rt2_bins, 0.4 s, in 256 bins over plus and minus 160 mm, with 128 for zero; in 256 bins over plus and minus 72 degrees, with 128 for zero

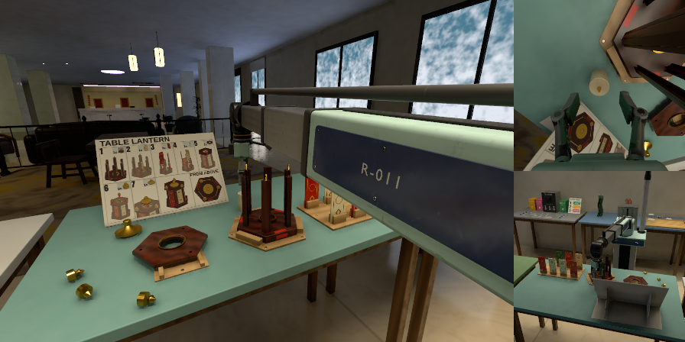R 846 -94 120, 0 0 -100, -87 50 0, 66. Camera 102 209 365, 87 -42 -26, -43 -90 -2

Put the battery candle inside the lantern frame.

0 129 129 101 128 128 128 80
